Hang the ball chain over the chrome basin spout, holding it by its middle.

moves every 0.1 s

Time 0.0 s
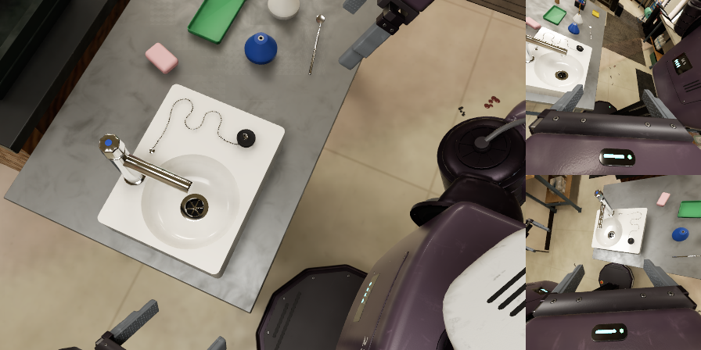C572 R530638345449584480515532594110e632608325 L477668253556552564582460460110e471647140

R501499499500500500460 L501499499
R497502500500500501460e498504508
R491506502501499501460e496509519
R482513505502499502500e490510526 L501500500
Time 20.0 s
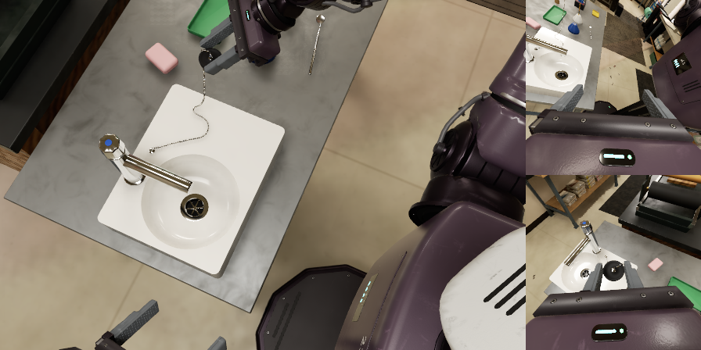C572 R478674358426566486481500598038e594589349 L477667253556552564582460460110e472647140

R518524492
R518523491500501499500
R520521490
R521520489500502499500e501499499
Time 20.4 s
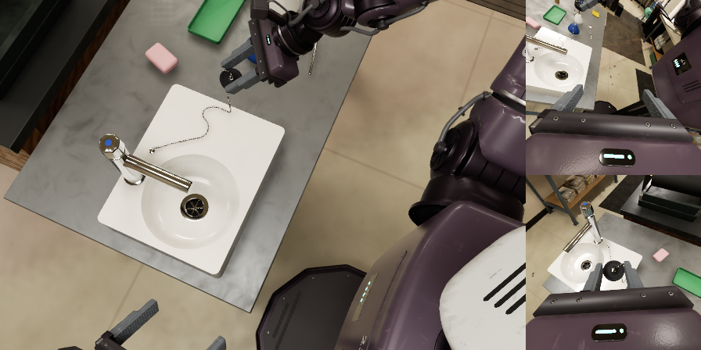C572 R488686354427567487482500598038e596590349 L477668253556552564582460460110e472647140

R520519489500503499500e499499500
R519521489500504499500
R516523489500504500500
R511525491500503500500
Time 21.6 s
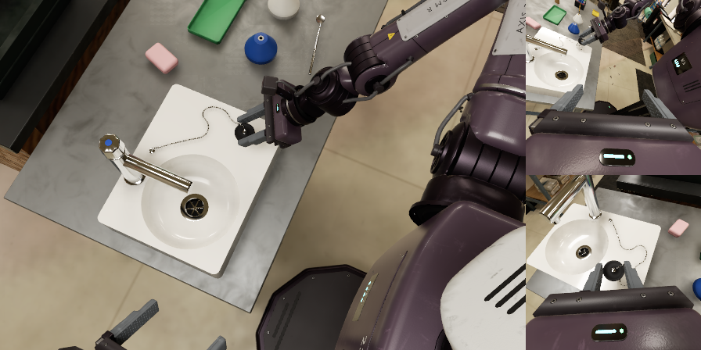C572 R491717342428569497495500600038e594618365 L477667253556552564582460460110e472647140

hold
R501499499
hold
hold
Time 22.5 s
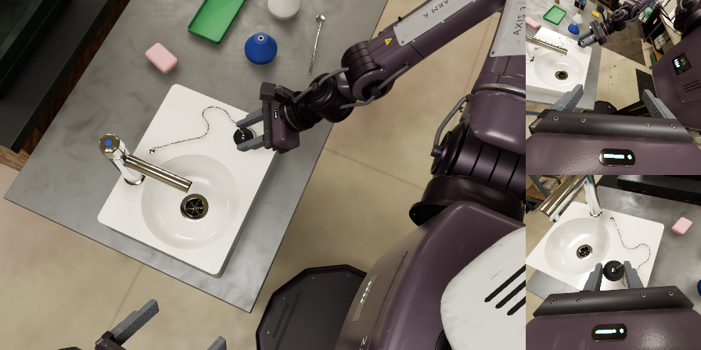C572 R491719340428570497496500600038e594620365 L477668253556552564582460460110e472647140

R503515484500503500500
R503517482
R502518483500501501500
R502518485
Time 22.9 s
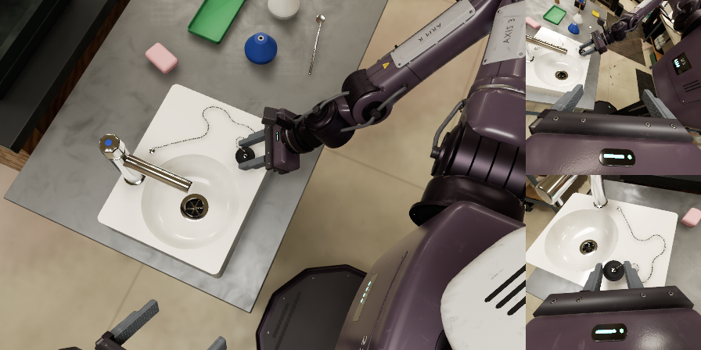C572 R492727333428569499499500600038e596633366 L477667253556552564582460460110e472647140

R501515488
R501512492
hold
R501501498
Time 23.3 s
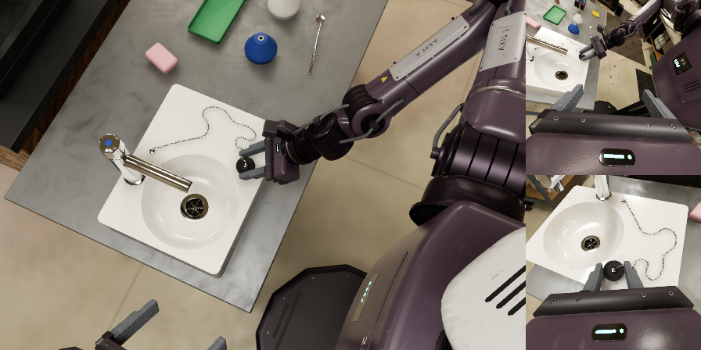C572 R492731330427569499499500600038e597642366 L477667253556552564582460460110e472647140

hold
hold
hold
R501500499500500500519
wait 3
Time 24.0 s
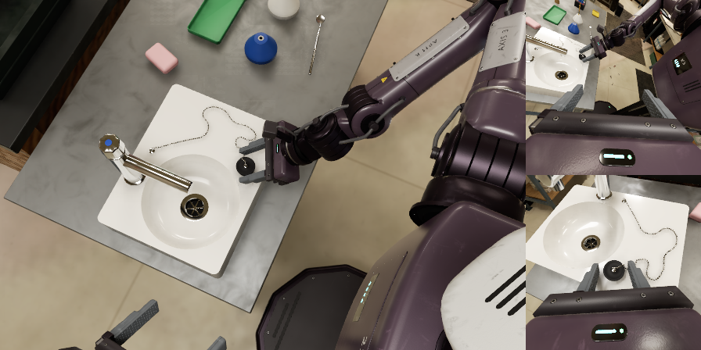C572 R492732330428569499499500600052e597642366 L477668253556552564582460460110e472647140

hold
hold
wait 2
R503491499
R504483500500501499500
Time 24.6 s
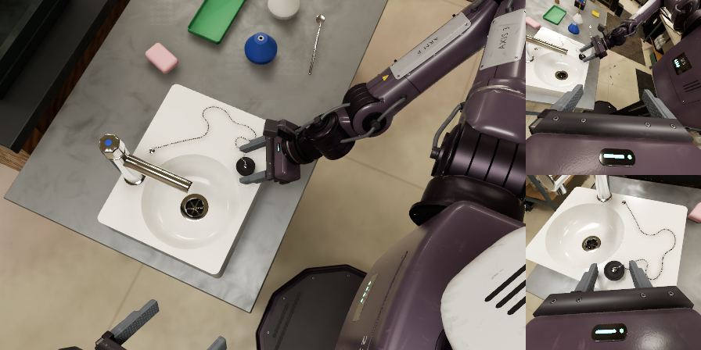C572 R492729330428569499499500600057e597640366 L477667253556552564582460460110e472647140

R502479505500503499500
R498479512500506501500
R494484521500511502500
R491491529500515501500
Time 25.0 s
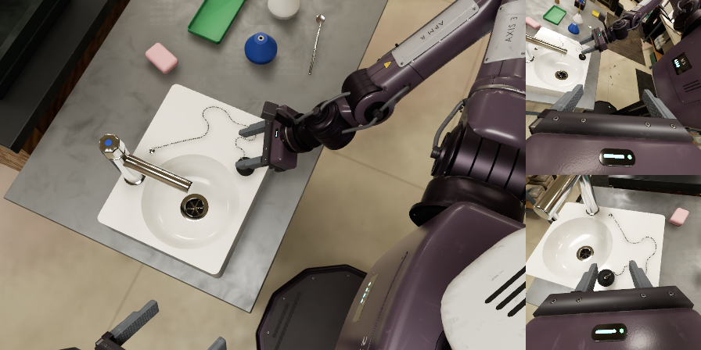C572 R490722337428569508512500599057e596631366 L477668252556552564582460460110e472647140

R491498533500517501500
R492503533501517502500
R493508532501516502500
R495512529501514502500
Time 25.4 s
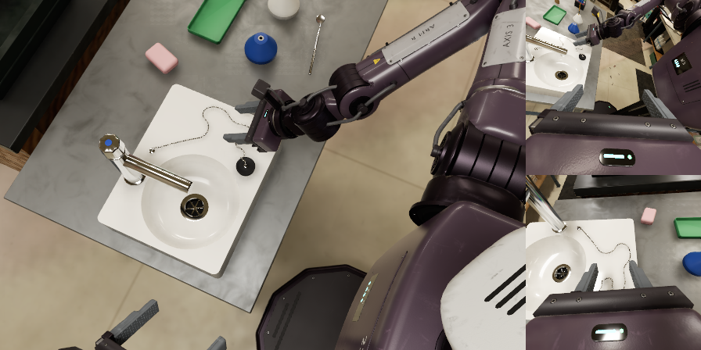C572 R486724352431567526536500593057e596639366 L477668253556552564582460460110e472647140

R497512522501511502500
R499510514501507501500
R501505507501504500500
R501501501500501500500
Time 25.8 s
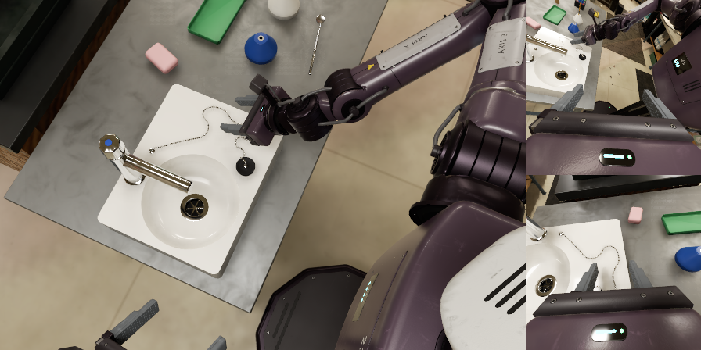C572 R486728358433566534544500590057e597647365 L477667253556552564582460460110e472647140

R501499499
hold
R501499499500500500465
R499501500
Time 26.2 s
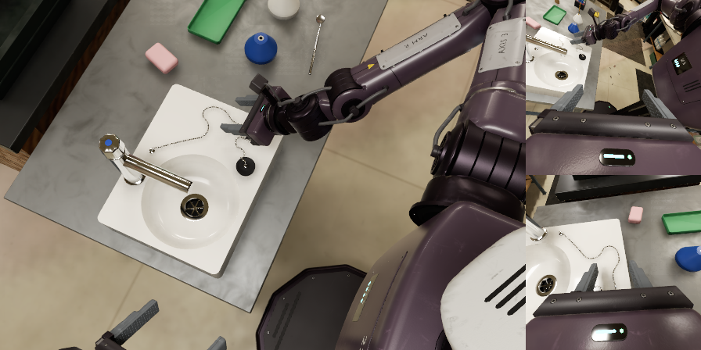C572 R486728357433566533544500590057e597647365 L477668253556552564582460460110e472647140

R498503500500500501500
R498504500
R498504500
R498504500
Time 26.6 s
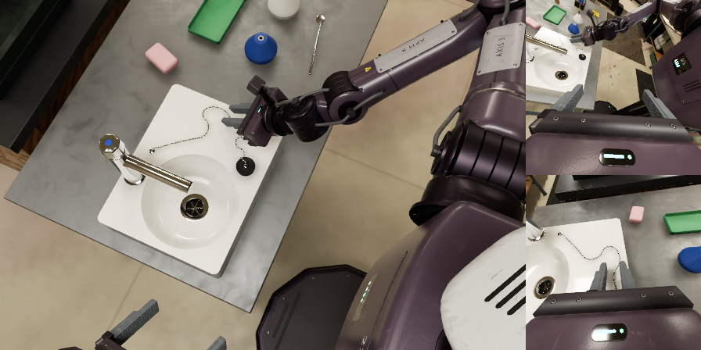C572 R484730358432566533544501590022e597650365 L477668253556552564582460460110e472647140

R499504501
R499503501
R499503500
R500503499
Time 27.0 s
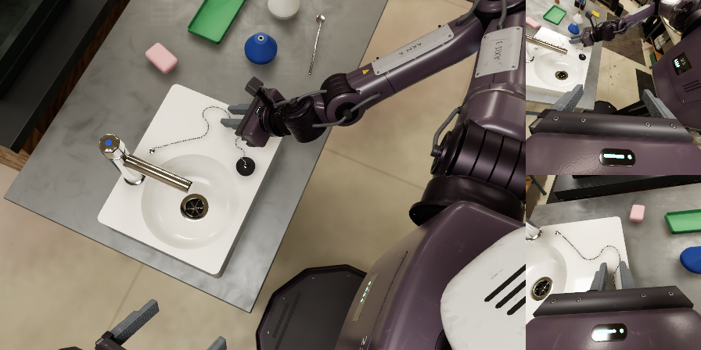C572 R483732358432566533544501590022e597653364 L477668253556552564582460460110e472647140

R501503500
R501503500
R501503499
R501499499
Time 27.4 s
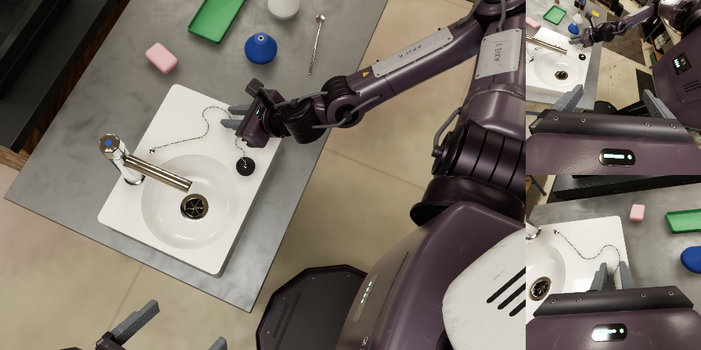C572 R483733358432565533544500590023e597654364 L477667252556552564582460460110e472647140

hold
hold
hold
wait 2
R501501500501500500478
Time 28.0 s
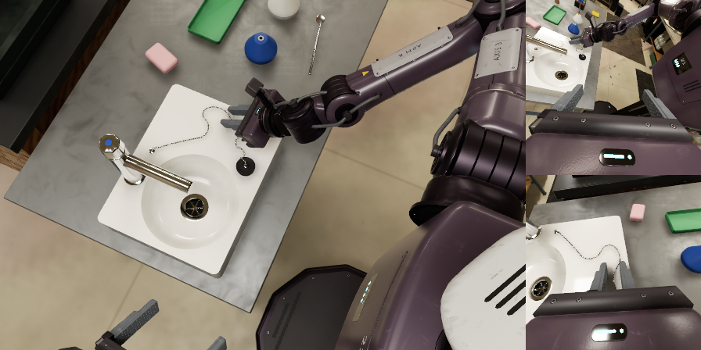C572 R483732358432565533544500590022e597654364 L477667253556552564582460460110e472647140

R501502500
R501502499
hold
hold
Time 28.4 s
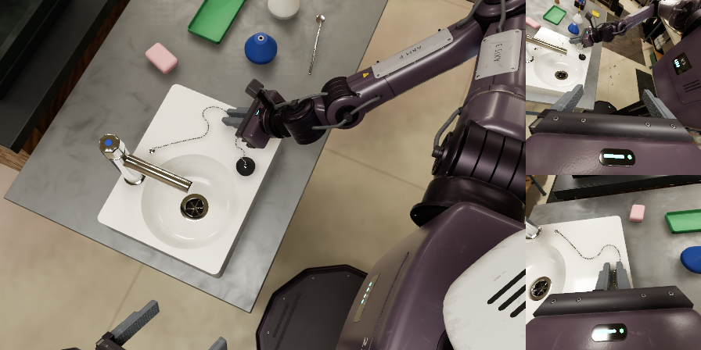C572 R483733358432565534544500590003e597654364 L477667252556552564582460460110e472647140

hold
hold
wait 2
R501495501499500499500
R501487501
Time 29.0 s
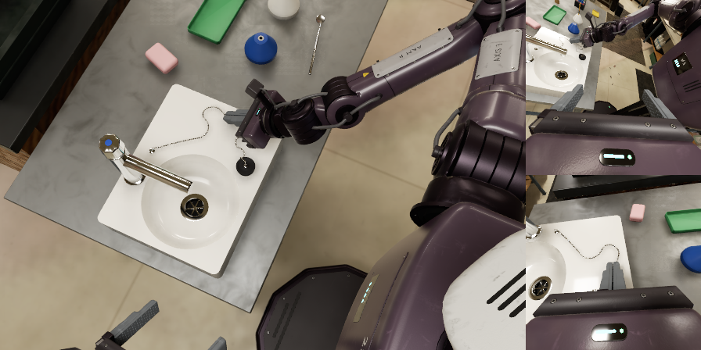C572 R483733358432565534544500590000e597653364 L477668252556552564582460460110e471647140

R499477500
R499473498500499500500
R497469497500497501500
R495469494501495502500
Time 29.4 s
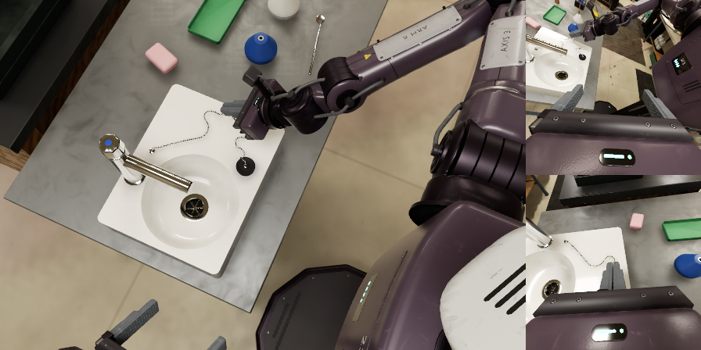C572 R483723358432566532543500590000e596643366 L477667253556552564582460460110e472647140

R492468491502492504500
R490470489502491505500
R491477490501492504500
R494485492501494503500
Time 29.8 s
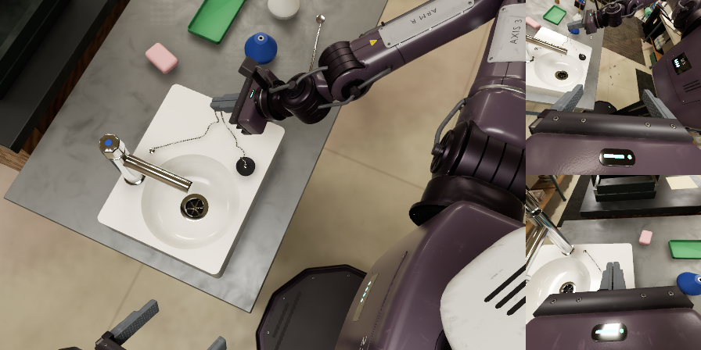C572 R478709354424561525531500595000e596634366 L477668253556552564582460460110e472647140

R498492496
R500497498500499501500
hold
hold
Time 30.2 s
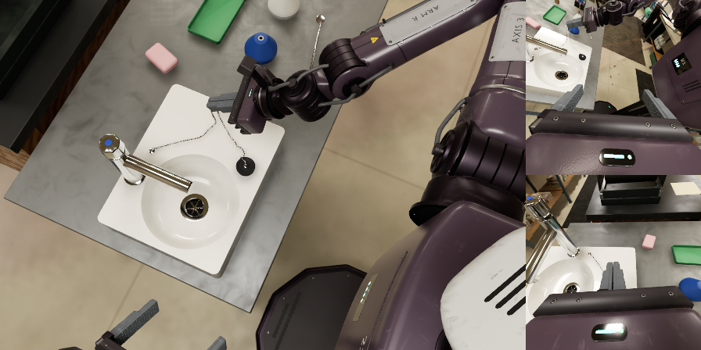C572 R477707353423559523529501596000e596633366 L477667253556552564582460460110e472647140

hold
hold
hold
R502500500
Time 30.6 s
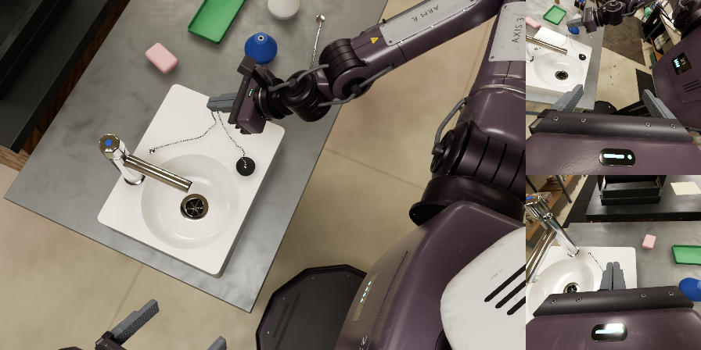C572 R477707353423559523529501596000e596633366 L477667253556552564582460460110e472647140

hold
hold
hold
hold
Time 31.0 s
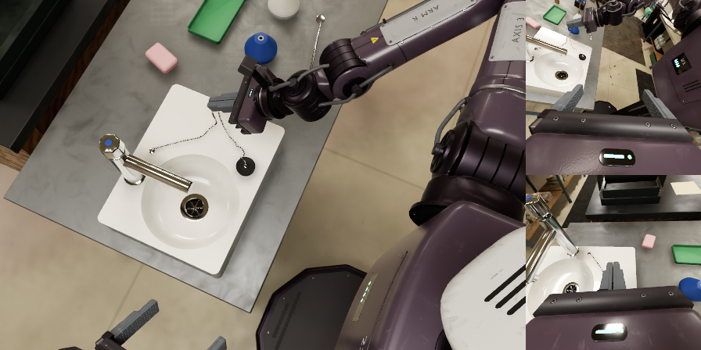C572 R477707353423559523529501596000e596633366 L477667253556552564582460460110e472647140

hold
hold
hold
R503492495500496500500
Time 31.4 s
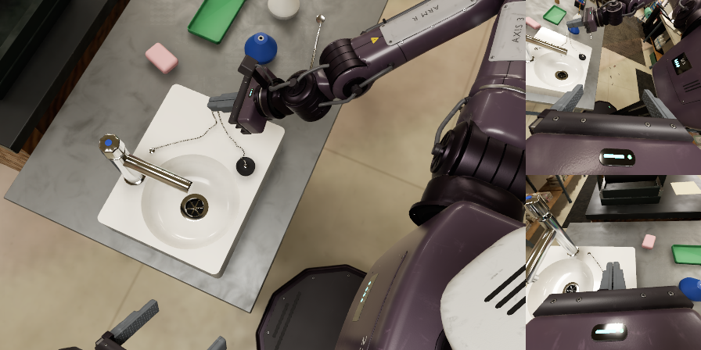C572 R477707353423559523529501596000e596633366 L477668253556552564582460460110e472647140

R506484491501493499500
R507478488501490499500
R506475486500488499500
R503474486500488499500
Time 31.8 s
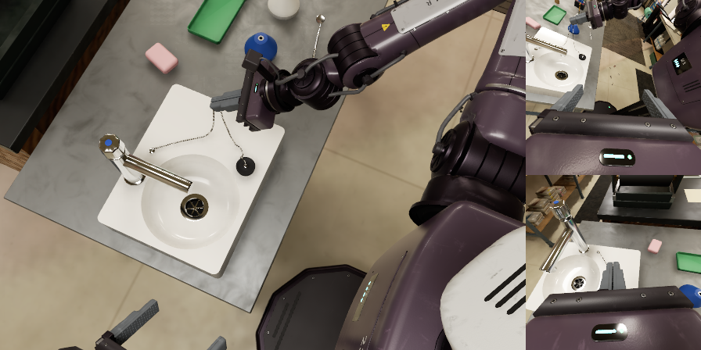C572 R480699349421560512515500599000e596616363 L477667253556552564582460460110e472647140

R500474485500488499500
R498475485500488499500
R496475484500489499500
R493476486500491500500
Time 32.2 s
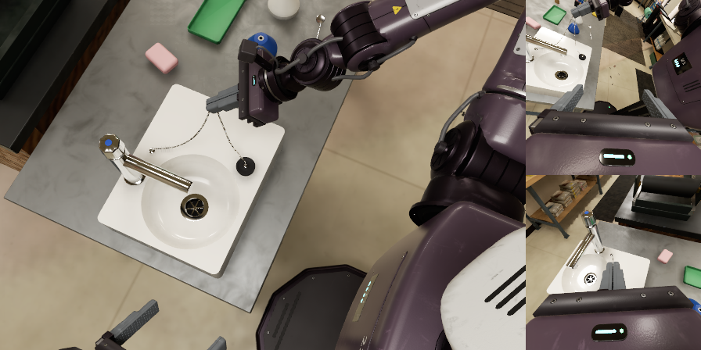C572 R478688342421562498497499600000e598608359 L477668253556552564582460460110e472647140

R489479489500492500500
R486482492500494500500
R485484493500495500500e490508508
R485486493500495500500e487507508
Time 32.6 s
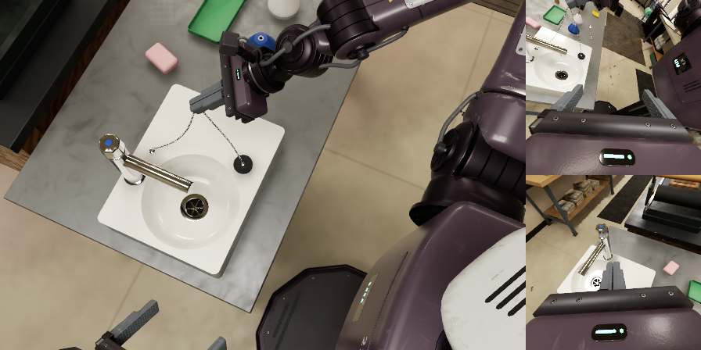C572 R472680338422562490487499599000e596610361 L477668253556552564582460460110e472647140

R486489492500496500500e486503507
R488492491500496501500e485498504
R491494489500495501500
R494496487500495500500
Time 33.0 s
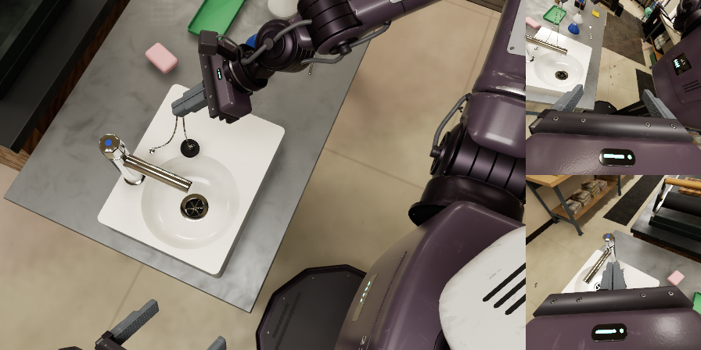C572 R466676334423562485480499598000e590609363 L477668253556552564582460460110e472647140

R496498486500495500500
R498499485500495500500
R499500483500495500500
R500502482500495500500
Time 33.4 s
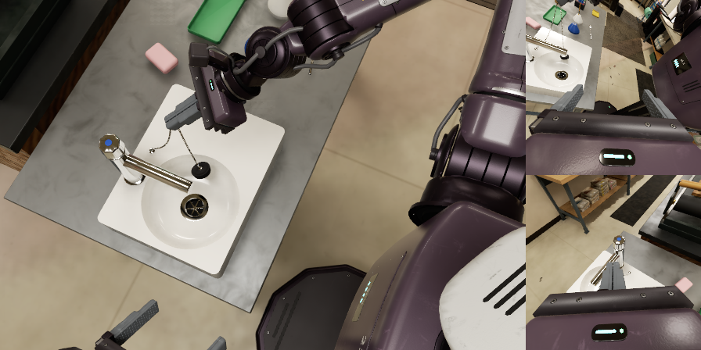C572 R464676328424562479473499596000e585606363 L477667253556552564582460460110e472647140

R502503481500494500500
R507505481500493500500
R512509482500492499500
R515512482500493499500
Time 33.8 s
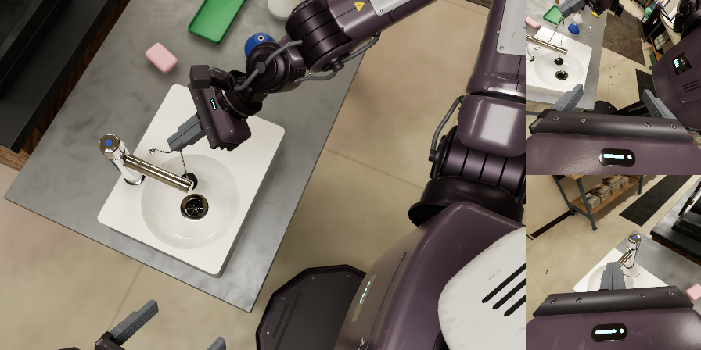C572 R467679320427563471463500593000e583606363 L477668252556552564582460460110e472647140

R515514480500494500500
R512514480500495500500
R508514481
R501512482500499500500
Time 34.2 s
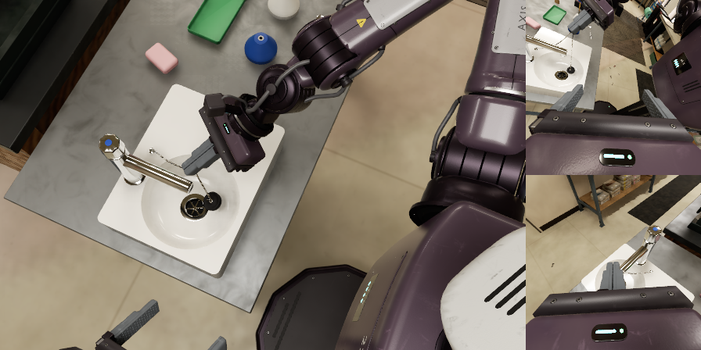C572 R471685311430563467457500590000e581607364 L477667253556552564582460460110e472647140

R496509482
R490503485
R486498488500500501500
R482497492499500502500
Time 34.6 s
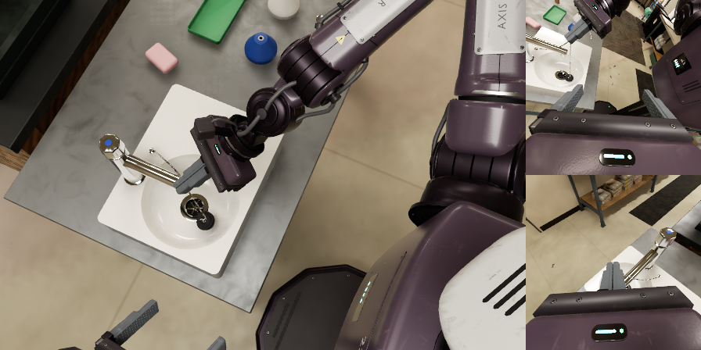C572 R467688305430563466456500590000e570603364 L477668253556552564582460460110e472647140

R479499497499500502500
R477502501
R478506504499500502500
R481511507
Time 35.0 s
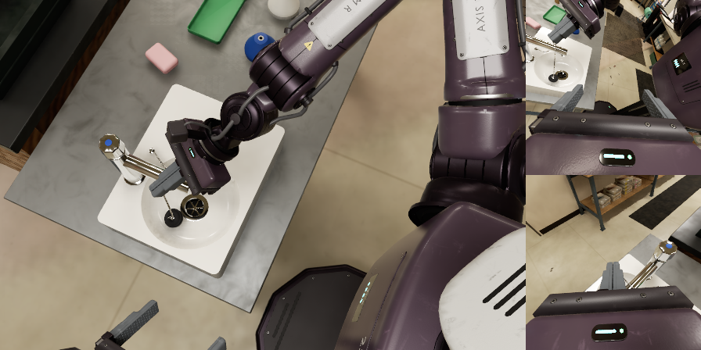C572 R457689304428561465456500590000e559603362 L477668252556552564582460460110e472647140

R484515509499500502500
R489517508499500503500
R494518508
R498517507
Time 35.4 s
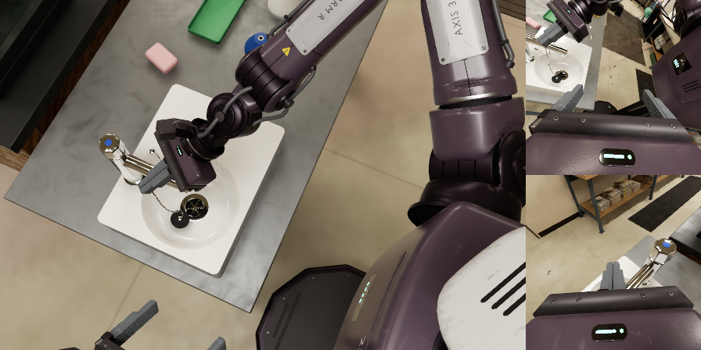C572 R451696308427558465456500590000e552607363 L477668252556552564582460460110e472647140

R500513505500500501500
R501507502
R501502501
hold
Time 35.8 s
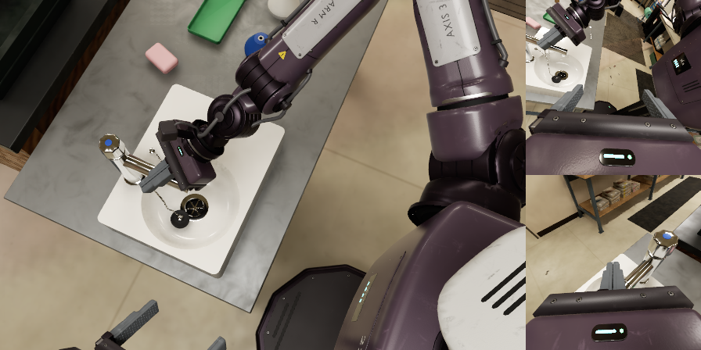C572 R450701309426558465456499590000e550610364 L477668252556552564582460460110e472647140

hold
hold
hold
hold
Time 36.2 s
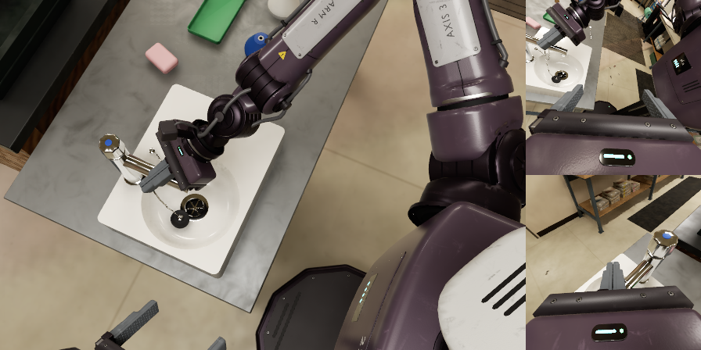C572 R450701309426558465456500590000e550610364 L477668252556552564582460460110e472647140

hold
hold
hold
hold
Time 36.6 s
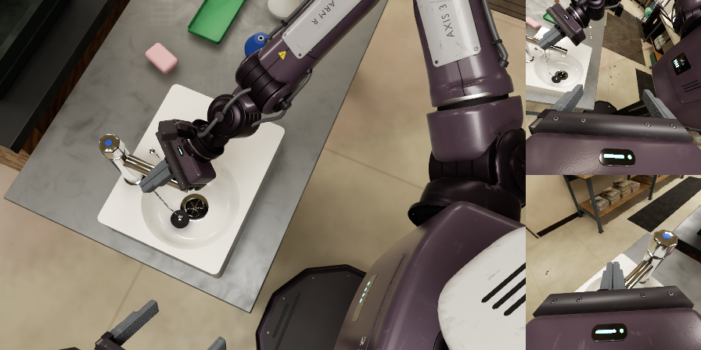C572 R450701309426558465456499590000e550610364 L477668252556552564582460460110e472647140

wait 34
R501499500500500500519
hold
hold
hold
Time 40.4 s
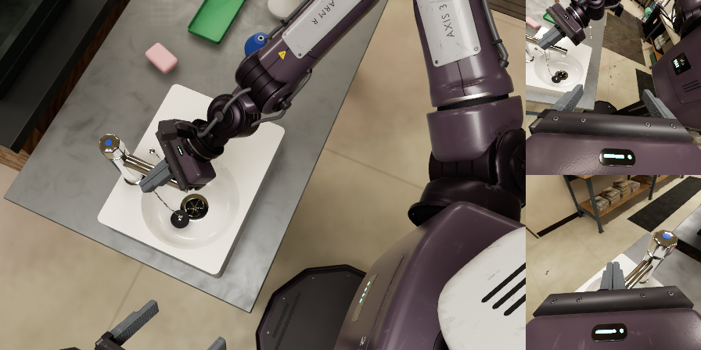C572 R450701310426558465456500590000e550610364 L477668252556552564582460460110e472647140

hold
hold
hold
hold
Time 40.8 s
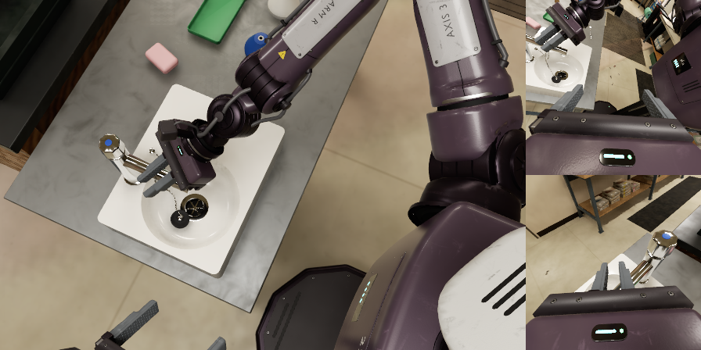C572 R450701310426558465456500590019e550610364 L477668252556552564582460460110e472647140

hold
hold
hold
hold
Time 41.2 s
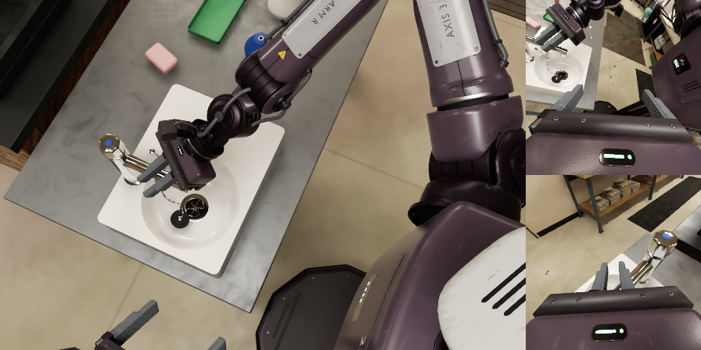C572 R450701309426558465456500590019e550610364 L477668252556552564582460460110e472647140

hold
hold
hold
hold
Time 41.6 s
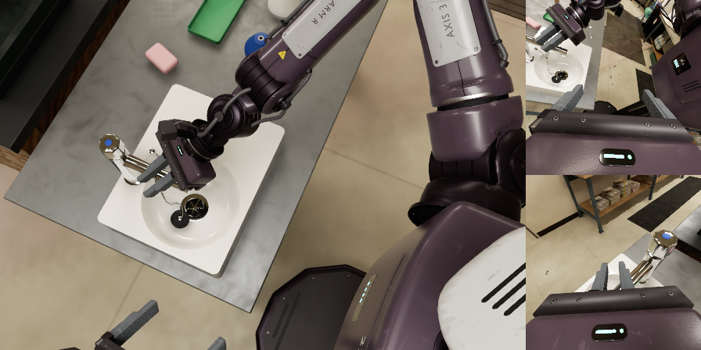C572 R450701309426558465456500590019e550610364 L477668252556552564582460460110e472647140

hold
hold
hold
hold
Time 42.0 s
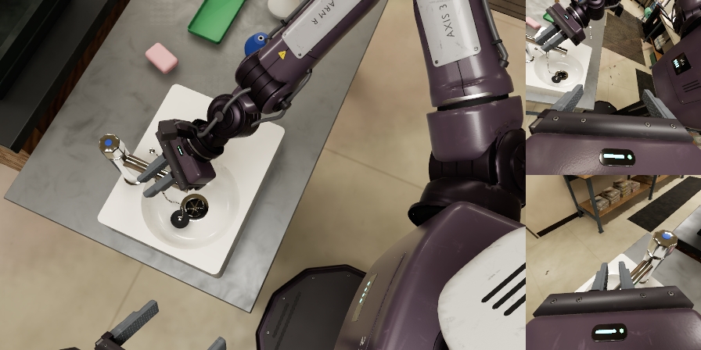C572 R450701309426558465456500590019e550610364 L477668252556552564582460460110e472647140

hold
hold
hold
hold
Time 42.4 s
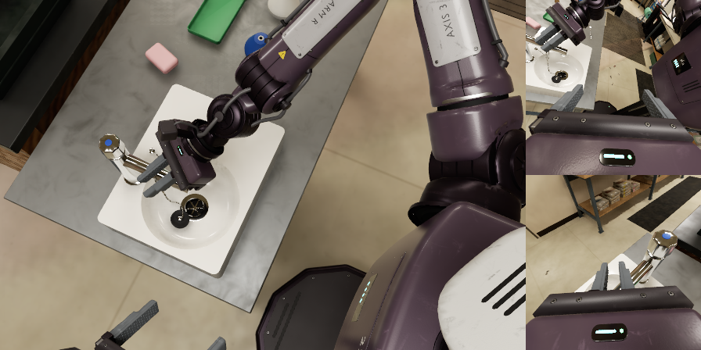C572 R450701310426558465456500590019e550610364 L477668252556552564582460460110e472647140

hold
hold
R504492500500500500525
R508484502
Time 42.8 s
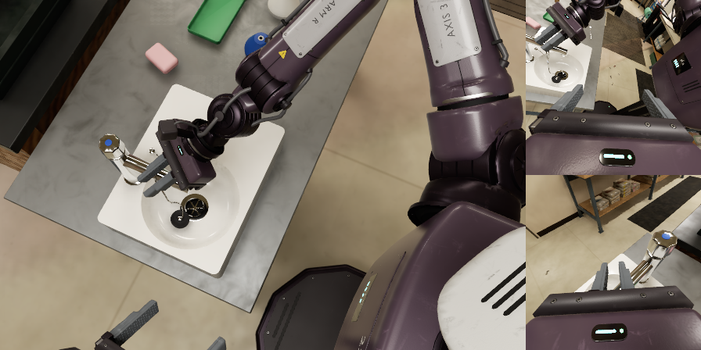C572 R451700310426558465457500590019e551609364 L477668252556552564582460460110e472647140

R513476507499500501500
R517472511
R520472516500500500500
R522474521
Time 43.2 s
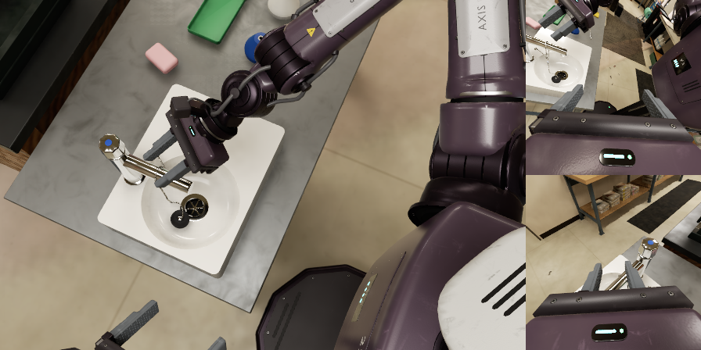C572 R457688314426557464457500590044e567606365 L477667252556552564582460460110e472647140

R523476526500501500500
R523479529
R522485528500501500500e544528500
R519490525e534521498
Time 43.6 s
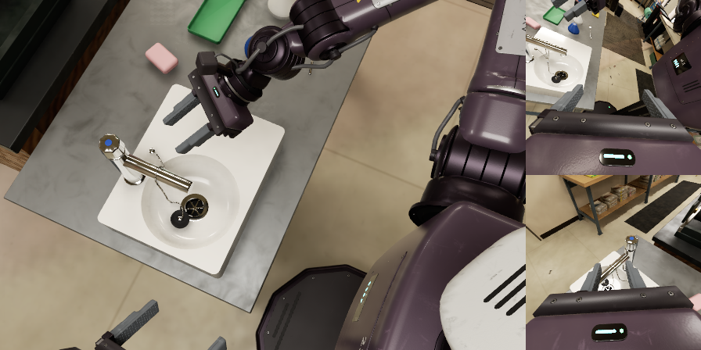C572 R467680326425557465458500591044e589615365 L477667252556552564582460460110e472647140

R518492524e522496491
R519493528501501499500e518480486
R520494530501502499500e517478484
R517496524e511484488
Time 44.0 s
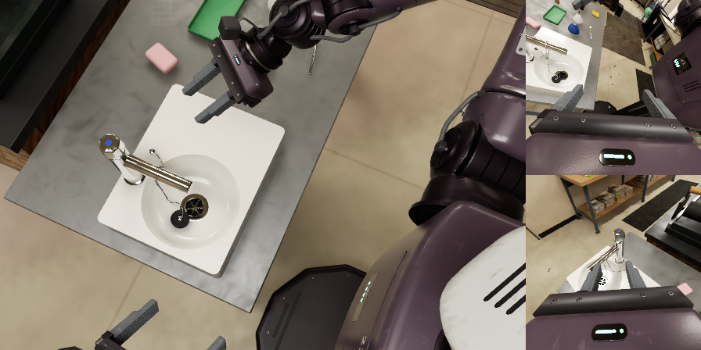C572 R474677338425557467459500591044e599609360 L477668253556552564582460460110e472647140

R512499516
R506500508
hold
R501499500
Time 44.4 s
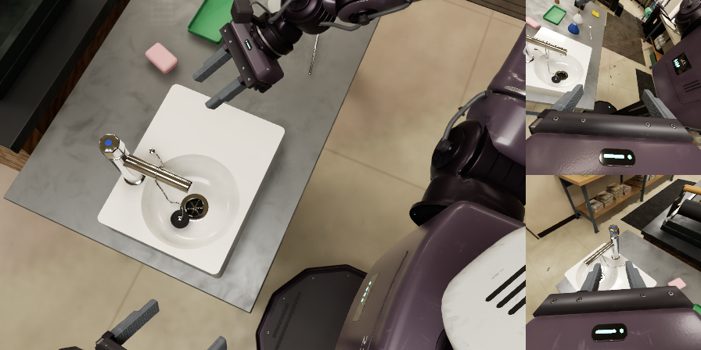C572 R477676343425557467459500591044e601607358 L477668253556552564582460460110e472647140

R501499499
hold
hold
hold
R501499498
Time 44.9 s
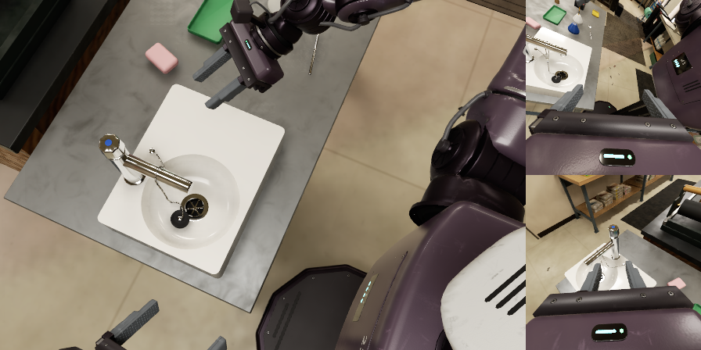C572 R477676343425557467459500591044e601607358 L477667253556552564582460460110e472647140

hold
hold
hold
hold
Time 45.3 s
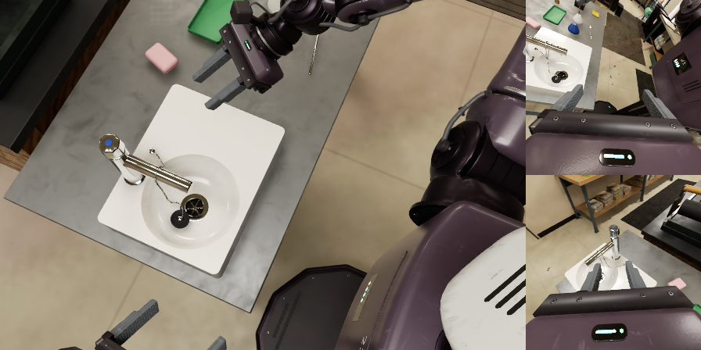C572 R477676343425557467459500591044e601607358 L477668253556552564582460460110e472647140

hold
hold
hold
hold
